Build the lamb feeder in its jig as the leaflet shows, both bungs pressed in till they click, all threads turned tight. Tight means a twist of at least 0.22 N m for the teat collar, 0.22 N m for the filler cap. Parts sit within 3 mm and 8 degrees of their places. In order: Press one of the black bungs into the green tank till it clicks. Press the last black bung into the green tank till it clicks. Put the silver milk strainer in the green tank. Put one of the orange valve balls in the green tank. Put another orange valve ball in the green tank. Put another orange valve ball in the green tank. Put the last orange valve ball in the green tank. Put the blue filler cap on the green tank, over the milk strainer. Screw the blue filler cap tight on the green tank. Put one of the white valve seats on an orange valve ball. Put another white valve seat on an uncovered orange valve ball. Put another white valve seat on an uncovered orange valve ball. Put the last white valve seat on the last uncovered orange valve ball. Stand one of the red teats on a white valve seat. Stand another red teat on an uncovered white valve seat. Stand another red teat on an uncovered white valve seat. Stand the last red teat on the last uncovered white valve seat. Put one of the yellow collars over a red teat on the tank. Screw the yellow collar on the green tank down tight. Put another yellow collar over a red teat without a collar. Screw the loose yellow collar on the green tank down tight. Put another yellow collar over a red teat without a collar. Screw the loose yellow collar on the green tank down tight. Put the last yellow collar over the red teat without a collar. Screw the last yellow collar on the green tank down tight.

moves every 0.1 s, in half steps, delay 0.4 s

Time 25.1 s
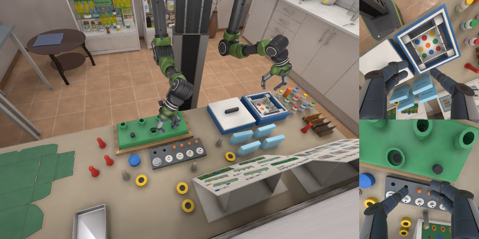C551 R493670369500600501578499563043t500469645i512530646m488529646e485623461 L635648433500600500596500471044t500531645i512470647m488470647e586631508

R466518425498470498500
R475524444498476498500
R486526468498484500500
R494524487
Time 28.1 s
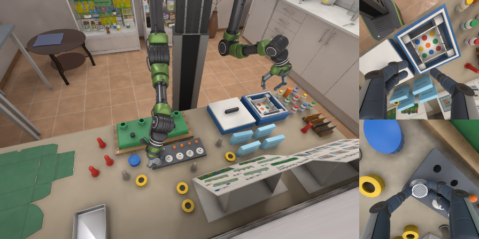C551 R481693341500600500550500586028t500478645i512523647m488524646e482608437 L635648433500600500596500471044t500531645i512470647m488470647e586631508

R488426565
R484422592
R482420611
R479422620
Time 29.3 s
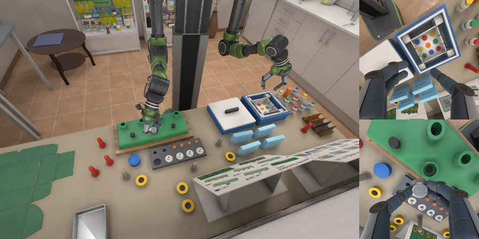C551 R475666374500600499550501586027t500479644i512523647m488524647e478628475 L635648433500600500596500471044t500531645i512470647m488470647e586631508

hold
hold
hold
R498518502
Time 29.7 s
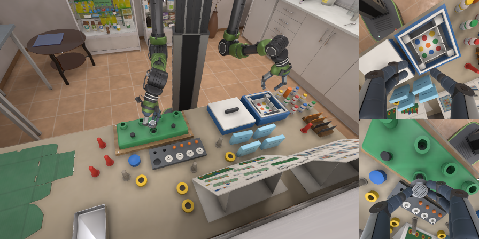C551 R474666380500600500550500586027t500479644i512523647m488524647e477629479 L635648433500600500596500471044t500531645i512470647m488470647e586631508

R496536503
R496550503
R496550501
R498542500
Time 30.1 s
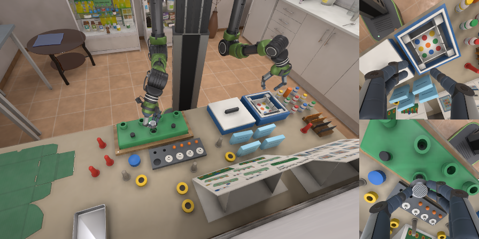C551 R474667380500600500550500586027t500479644i512523647m488524647e477629479 L635648433500600500596500471044t500531645i512470647m488470647e586631508

R498536502
R500528502
R500520502t500506498i500494498m500493498
R500512502t500502499i500498499m500498499
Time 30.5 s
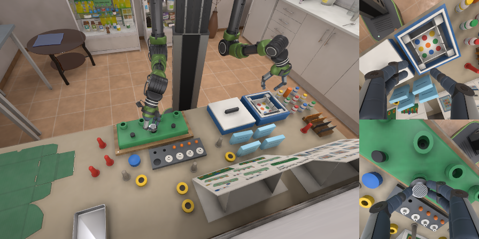C551 R474675380500600500550500586027t500479644i512523647m488524647e477629480 L635648433500600500596500471044t500531645i512470647m488470647e586631508

Rt500499500i500501500m500501500
Rt500498500i500502500m500502500
Rt500496500i500504500m500503500
Rt500495500i500505500m500505500
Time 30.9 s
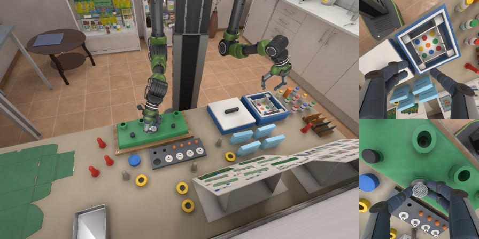C551 R474679380500600500550500586028t500479644i512523647m488524647e477629481 L635648433500600500596500471044t500531645i512470647m488470647e586631508

Rt500494501i500506500m500506500
Rt500495501i500503500m500503500
Rt500496501
hold
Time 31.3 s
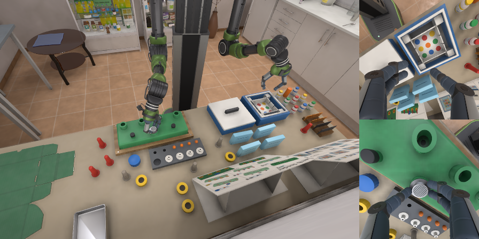C551 R474680380500600500550500586035t500475644i512527647m488527647e477629481 L635648433500600500596500471044t500531645i512470647m488470647e586631508

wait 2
R506476499498496498500t500505500i500495500m500495500
R518454497498492498500
R548448487498488500500t500505500i500495500m500495500
R584458479500486500500t500501500i500499500m500498500
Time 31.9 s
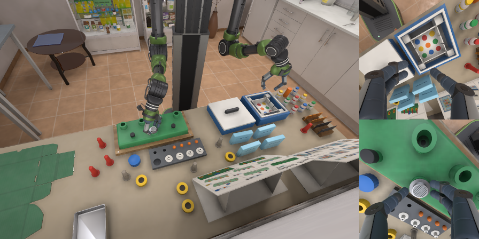C551 R474680380500600500550500586043t500470645i512530647m488530647e477629481 L635648433500600500596500471044t500531645i512470647m488470647e586631508

R615474471500484500500t500504499i500497499m500497499
R630486468502482500500t500502500i500497500m500497500
R636492465500482500500t500503499i500497499m500497499
R636494467500480500500t500506498i500494499m500495499
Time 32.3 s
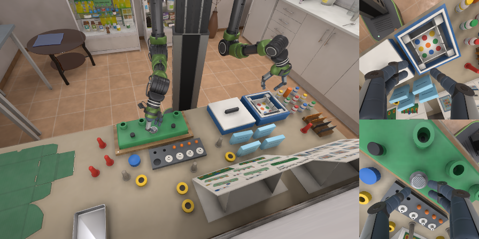C551 R480673378500600499545501589033t500475645i512525647m488525647e478629479 L635648433500600500596500471044t500531645i512470647m488470647e586631508

R628498468500482498500t500501500i500499500m500499500
R619502472500484498500t500503500i500497500m500497500
R597512476500486498500t500497502i500502501m500501501
R574520482500488498500
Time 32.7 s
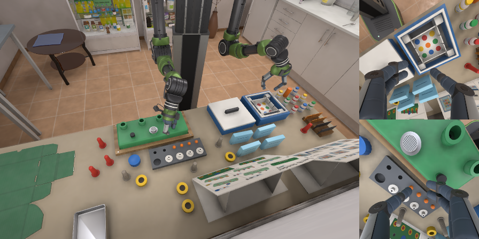C551 R502671372499600500536500593026t500479644i512521646m488522646e484626471 L635648433500600500596500471044t500531645i512470647m488470647e586631508

R543524490t500497501
R520524496m500501500
hold
R500508502
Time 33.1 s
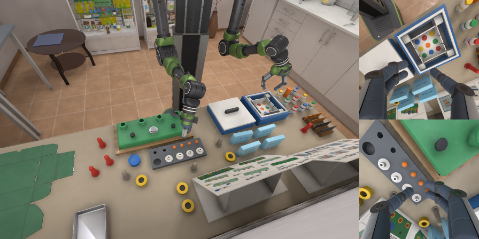C551 R519673367500600500528500596025t500478645i512521647m488521646e491623464 L635648433500600500596500471044t500531645i512470647m488470647e586631508

R498502502
hold
hold
hold
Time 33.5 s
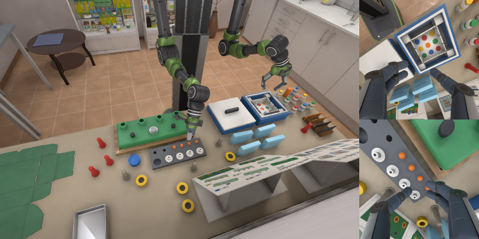C551 R522676367500600500526500596028t500477646i512521647m488522646e492623463 L635648433500600500596500471044t500531645i512470647m488470647e586631508

hold
hold
R496498501
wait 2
R498498502
hold
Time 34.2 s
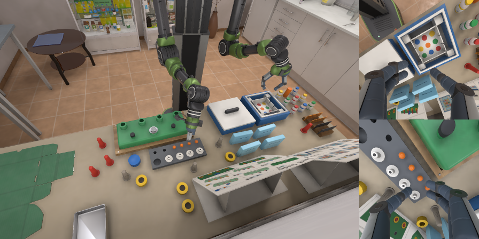C551 R522676367500600500526500596028t500477646i512521647m488522646e491623463 L635648433500600500596500471044t500531645i512470647m488470647e586631508

hold
R500520502
R500542502
R501562504
R499566504
R499562504
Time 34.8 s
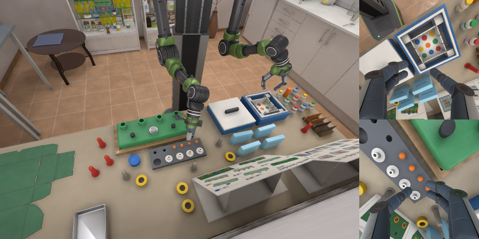C551 R522677367501600500526500596028t500477646i512521647m488522646e491623463 L635648433500600500596500471044t500531645i512470647m488470647e586631508

R498552502
R498540502
R498530502t500505500i500496500m500496500
R498518502t500506500i500495500m500495500
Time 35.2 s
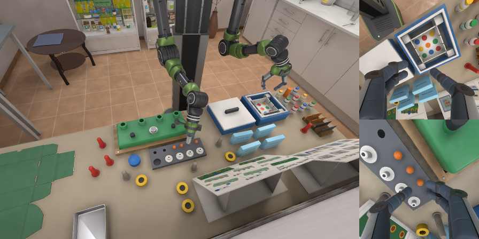C551 R522687367500600500526500596028t500477646i512521647m488522646e492622463 L635648433500600500596500471044t500531645i512470647m488470647e586631508

Rt500506500i500495500
R498502500t500506500i500495500m500495500
Rt500506500i500495500m500495500
Rt500506500i500495500m500495500
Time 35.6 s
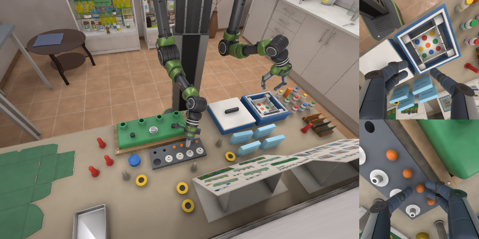C551 R522693367500600500526500596022t500480646i512519647m488519646e492622462 L635648433500600500596500471044t500531645i512470647m488470647e586631508

Rt500506500i500495500m500495500
Rt500502499i500499499m500499499
Rt500505497i500496498m500497498
Rt500507496i500494497m500495497
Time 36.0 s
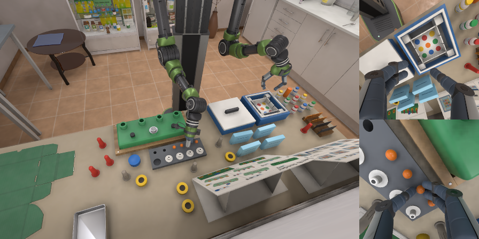C551 R522693367500600500526500596010t500487646i512514647m488514647e492622462 L635648433500600500596500471044t500531645i512470647m488470647e586631508

hold
Rt500506498
Rm500495499
R498490502
R499474504i500495499
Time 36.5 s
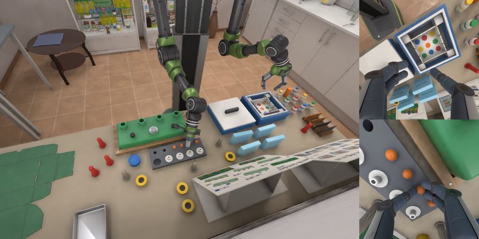C551 R522694367500600500526500596008t500488645i512513646m488514646e492622462 L635648433500600500596500471044t500531645i512470647m488470647e586631508

R492454510
R479438518
R461426532
R446420547
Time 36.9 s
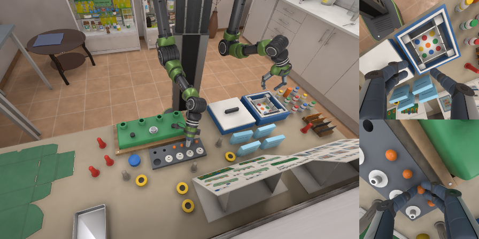C551 R522692367501600500526500596008t500488645i512513646m488514647e492622462 L635648433500600500596500471044t500531645i512470647m488470647e586631508

R433416557
R424416565
R417420568
R414426573
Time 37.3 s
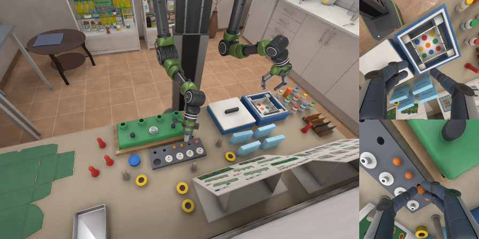C551 R517681371501600499526500596008t500488645i512513647m488514647e488625468 L635648433500600500596500471044t500531645i512470647m488470647e586631508

R408438576
R405450580
R405464580
R410478577
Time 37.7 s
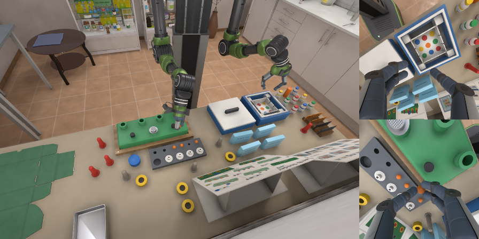C551 R504668381501600499526501596008t500488645i512513647m488514647e482629480 L635648433500600500596500471044t500531645i512470647m488470647e586631508

R423492567
R436508552
R456520537500500502500
R475524521
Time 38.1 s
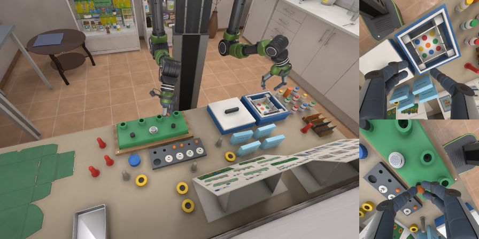C551 R489661394501600499526501596008t500488645i512513647m488514647e477631493 L635648433500600500596500471044t500531645i512470647m488470647e586631508

R490520510
hold
hold
R500502502
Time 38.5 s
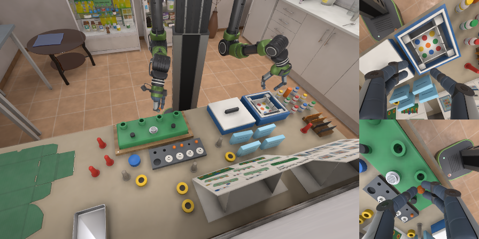C551 R480663401500600499526500596008t500488645i512513647m488514647e476631501 L635648433500600500596500471044t500531645i512470647m488470647e586631508

R500500502
hold
hold
hold
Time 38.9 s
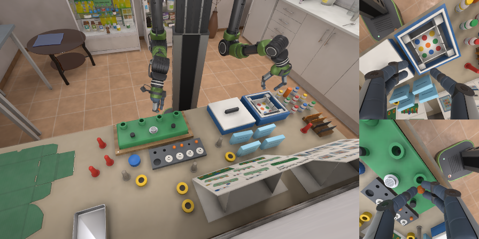C551 R480665401500600500526500596008t500488645i512513647m488514647e476631502 L635648433500600500596500471044t500531645i512470647m488470647e586631508

R500522500
R500546500
R500560500
R498556500
R498544502
R498534502500500500500t500504498i500496498m500496498
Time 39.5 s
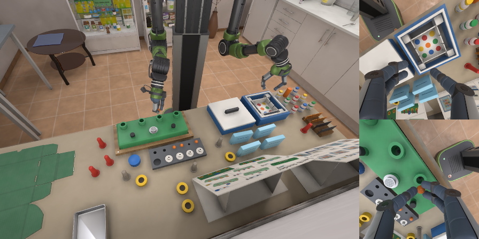C551 R480668401500600500526500596008t500488645i512513647m488514647e476631502 L635648433500600500596500471044t500531645i512470647m488470647e586631508

Rt500501500i500499500m500499500
Rt500499500i500501500m500501500
R500502502t500498500i500502500m500502500
Rt500497500i500504500m500504500
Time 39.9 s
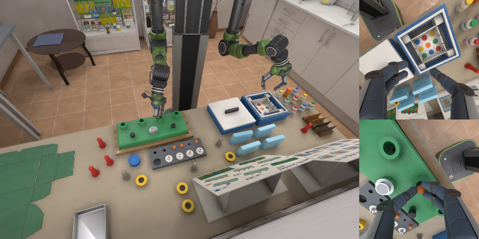C551 R480676401500600500526500596008t500488645i512513647m488514647e475631503 L635648433500600500596500471044t500531645i512470647m488470647e586631508

Rt500496500i500505500m500505500
Rt500490500i500510500m500508500
Rt500491500i500509500m500505500
Rt500494500i500508500
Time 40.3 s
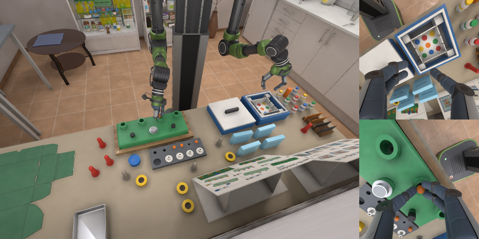C551 R480677401500600500526500596012t500486645i512514647m488516647e475631503 L635648433500600500596500471044t500531645i512470647m488470647e586631508

Rt500498500i500505500
Ri500502500
Ri500498500
Ri500497500
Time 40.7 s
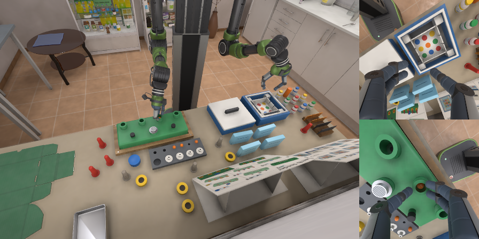C551 R480678401500600500526500596029t500477645i512523647m488522647e475631503 L635648433500600500596500471044t500531645i512470647m488470647e586631508

Ri500497500
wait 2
R508480497
R522462488
R550458471
R577468455
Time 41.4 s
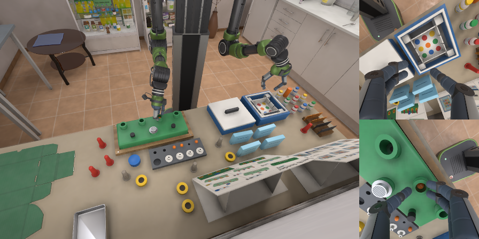C551 R480678401500600500526500596029t500476646i512523647m488522647e475631503 L635648433500600500596500471044t500531645i512470647m488470647e586631508

R599482443
R610488435
R618492432
R618494432
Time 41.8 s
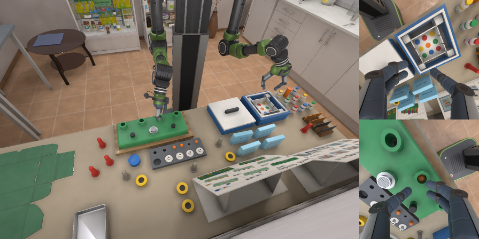C551 R487672397500600500526500596029t500476646i512522647m488522647e476631498 L635648433500600500596500471044t500531645i512470647m488470647e586631508

R620496431
R618496432
R610500437
R599504443
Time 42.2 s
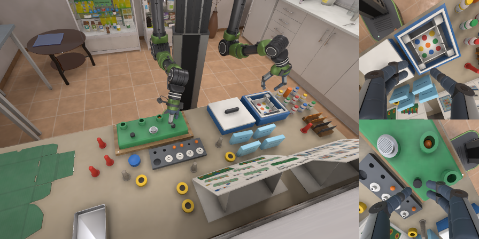C551 R505671386500600500526500596029t500476646i512522647m488522647e481629483 L635648433500600500596500471044t500531645i512470647m488470647e586631508

R581512453
R563520464
R537524479
R517524493
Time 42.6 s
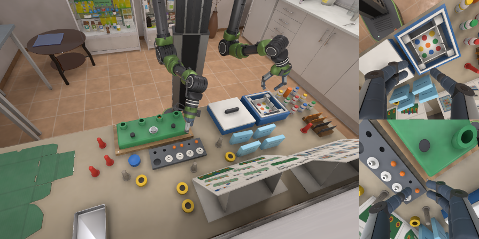C551 R524671375500600500526500596029t500476646i512522647m488522647e491625469 L635648433500600500596500471044t500531645i512470647m488470647e586631508

R504516499
hold
hold
hold
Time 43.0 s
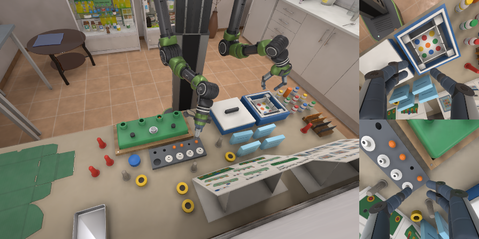C551 R532675370500600500526500596029t500476646i512522647m488522647e495622463 L635648433500600500596500471044t500531645i512470647m488470647e586631508

hold
R498520502
R496542503
R496560503
R496566503
